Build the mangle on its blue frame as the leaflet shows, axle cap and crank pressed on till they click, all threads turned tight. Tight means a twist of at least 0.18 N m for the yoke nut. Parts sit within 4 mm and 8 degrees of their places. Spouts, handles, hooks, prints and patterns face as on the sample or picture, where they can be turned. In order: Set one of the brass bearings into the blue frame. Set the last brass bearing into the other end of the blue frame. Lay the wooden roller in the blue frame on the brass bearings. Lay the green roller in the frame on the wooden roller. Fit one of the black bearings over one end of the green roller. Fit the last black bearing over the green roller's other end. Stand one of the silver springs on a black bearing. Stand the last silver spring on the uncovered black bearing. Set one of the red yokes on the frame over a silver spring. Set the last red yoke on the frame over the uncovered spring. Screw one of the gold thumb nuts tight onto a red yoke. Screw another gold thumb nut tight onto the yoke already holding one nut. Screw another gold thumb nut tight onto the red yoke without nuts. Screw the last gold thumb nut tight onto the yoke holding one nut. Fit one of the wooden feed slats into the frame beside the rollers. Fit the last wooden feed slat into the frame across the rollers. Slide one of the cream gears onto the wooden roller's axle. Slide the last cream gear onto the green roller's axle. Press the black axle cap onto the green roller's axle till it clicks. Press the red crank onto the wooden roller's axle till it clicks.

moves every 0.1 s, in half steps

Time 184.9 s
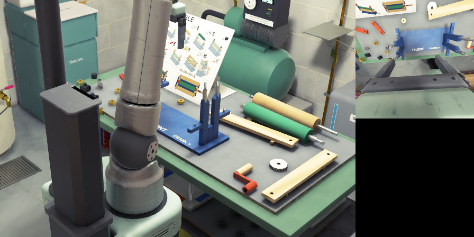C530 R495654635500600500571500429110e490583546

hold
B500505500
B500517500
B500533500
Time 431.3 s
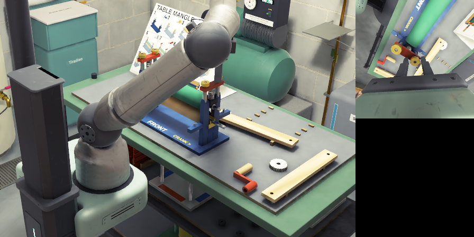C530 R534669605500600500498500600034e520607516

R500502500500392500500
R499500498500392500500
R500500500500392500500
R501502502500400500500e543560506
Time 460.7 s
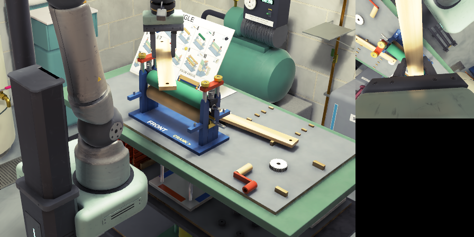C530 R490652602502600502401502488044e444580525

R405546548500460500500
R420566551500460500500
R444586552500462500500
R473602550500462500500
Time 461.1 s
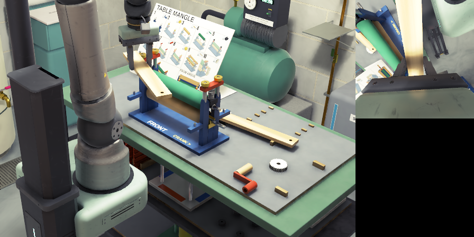C530 R476665612502600502407503462044e447579529

R502608544500462500500
R523606538502462499500
R537594530500466497500
R540578524500472497500
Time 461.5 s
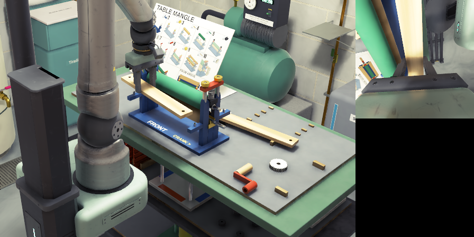C530 R479688620502600502422503438044e457578547

R532554515500480500500
R523534510500488500500
R512514506502494499500
R504504502
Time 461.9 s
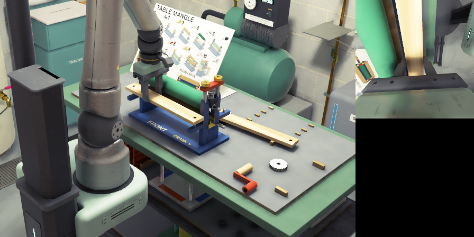C530 R484696623502600503429504430044e462579555

hold
hold
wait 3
R500502500
R499506498497500500500
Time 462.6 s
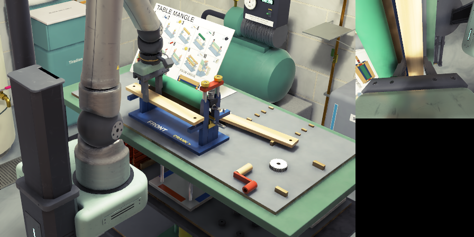C530 R484697622503600503429504430044e462579555

R499510498
R500510500
R500510500
R500510500
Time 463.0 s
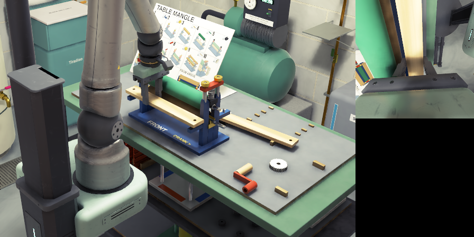C530 R484699622503600502429503430044e463579557

R500512500
R500512500
R500510500
R500506500
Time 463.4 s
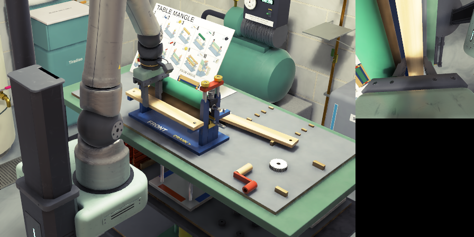C530 R484701622502600502429503430044e463580559

R500500500500500500500
hold
hold
hold
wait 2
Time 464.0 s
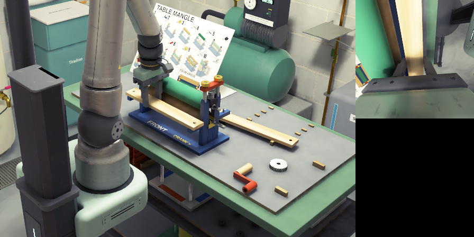C530 R484701622502600502429503430044e463580558

R502500499500500500510
R502500499502500499506
hold
hold
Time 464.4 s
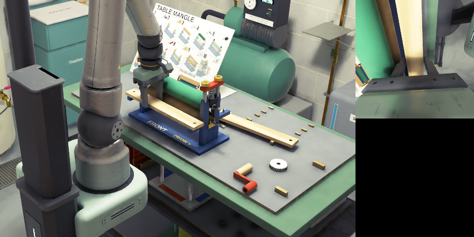C530 R484701622503600503429504430050e463580558

hold
hold
R499482498503500495500
R497462497508500491500
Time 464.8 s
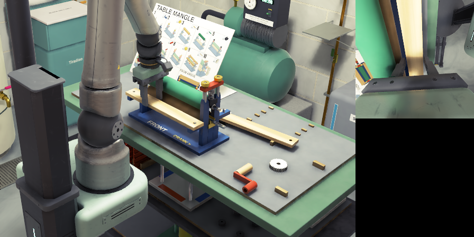C530 R484699622504600504429505430050e462579556

R497440487
R502424480
R507406471500498500500
R511396463498498501500
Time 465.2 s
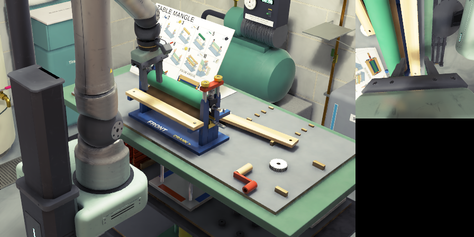C530 R485680617507600507430509429050e454578541

R520390464497498503500
R527390466
R535390470498498501500
R542394476498496501500
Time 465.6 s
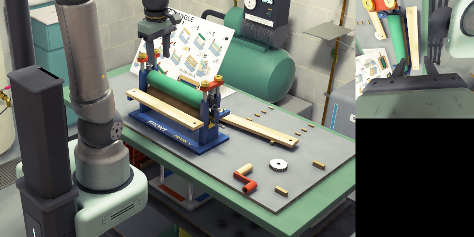C530 R491655610505600506431508428050e447579528

R557400485
R569406491496498501500
R585420501496498501500
R598440514498498501500
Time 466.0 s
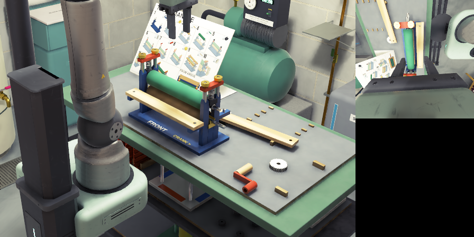C530 R507635609504600504433506426050e450578532

R608470523498498501500
R612498531497498500500
R607530537497496500500
R597556538
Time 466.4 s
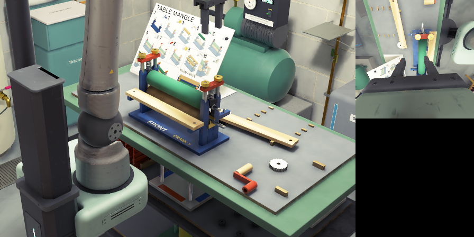C530 R530637616503600503434504425050e463578548

R586576537498498501500
R575590532
R561600528500498500500
R551606526500498500500
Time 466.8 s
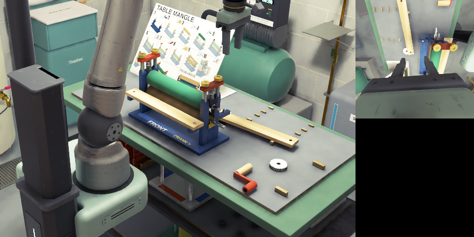C530 R544654622502600502435503424050e476582561

R542612523500498500500
R535616518500496500500
R528616513500496500500
R522618511498498501500
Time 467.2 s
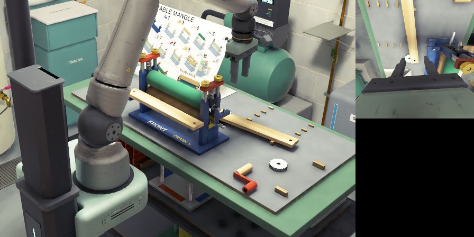C530 R553683626501600501437501422050e486588571

R516616510
R511614507500498500500
R508602504500498500500
R504586502498498501500
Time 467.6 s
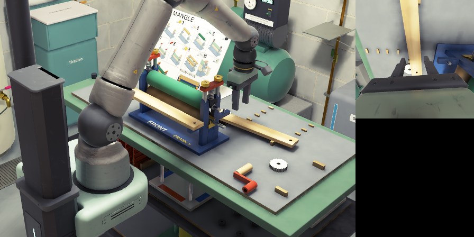C530 R555706627500600500438500421050e495596580

R501560502
R500538500
R499518498
hold
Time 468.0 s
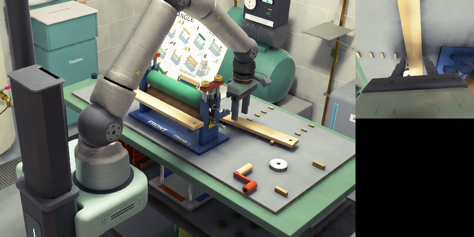C530 R555714627500600500439500421050e499600583

hold
hold
R500500500500500500512
hold
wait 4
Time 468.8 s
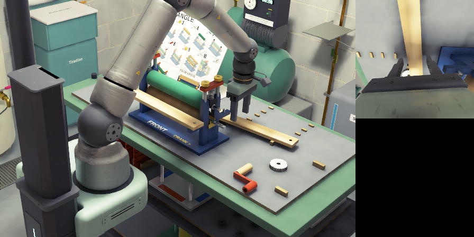C530 R555714627500600500439500421062e499600583

R500514500497498503500
R500526500494498505500
R501530502494500505500
R500522500495500504500
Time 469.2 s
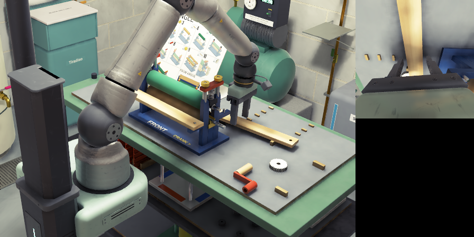C530 R556718628497600497439496421062e501603586

R499514498497500503500
hold
hold
hold
R500500500500500500460
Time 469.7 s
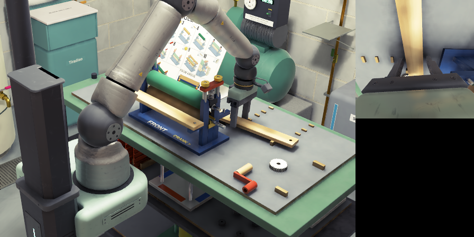C530 R555720627496600495439494421062e502604587

R500500500500500500460
R500500500500500500460
R500500500500500500490
R500500500500500500490
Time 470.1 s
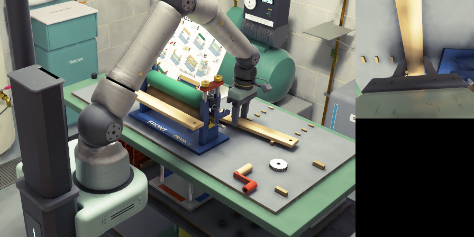C530 R555720627496600495439494421044e502604587

R500500500500500500490
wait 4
R498480507
R493460516500502500500
R478444540500504500500
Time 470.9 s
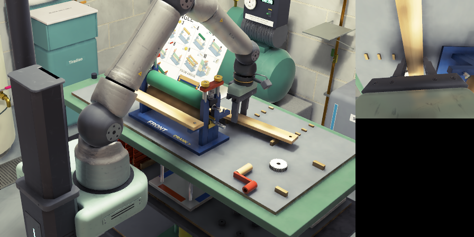C530 R555716629496600495439494421044e500603587

R462438564500504500500
R445438572500506497500
R433442569500506497500
R419452559502506499500
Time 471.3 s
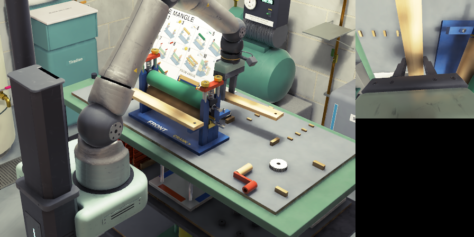C530 R543702644497600496435495424044e491599589

R407464544502508499500
R397476521502508499500
R394484503500506500500
R405492487500504500500
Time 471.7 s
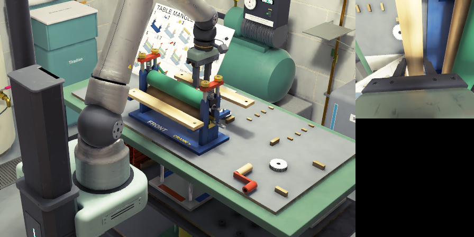C530 R521696649498600497431496428044e478593586

R423498480500504500500
R445500483500504500500
R466500489
R484498493
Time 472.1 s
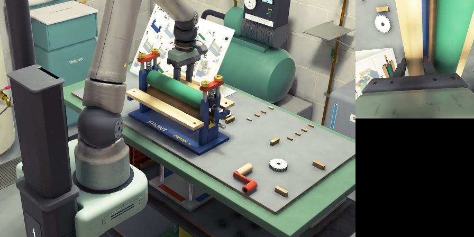C530 R508696646498600497429497429044e472588581

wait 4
R500500500
hold
hold
R500502500
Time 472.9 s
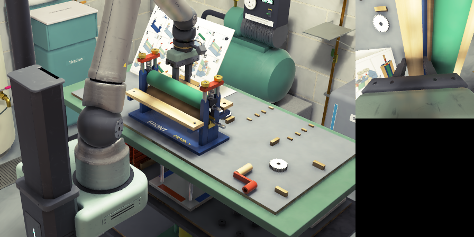C530 R507696645498600497429496429044e472588580

R501506502
R501510502501500502500
R500510500
R500510500
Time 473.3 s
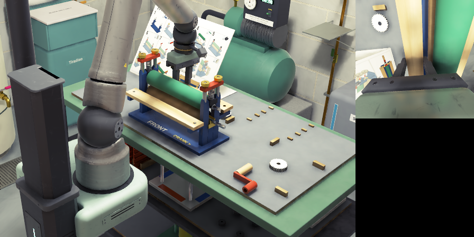C530 R507698645497600498429496430044e472589581

R500510500
R500512500
R500512500
R500510500
